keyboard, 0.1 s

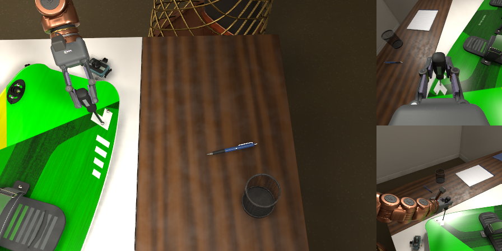R -243 863 513, 29 50 -82, -95 8 -29, 26. Camera 1082, -1 89 46, 100 1 0

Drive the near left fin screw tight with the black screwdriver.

> e4 j1 x25
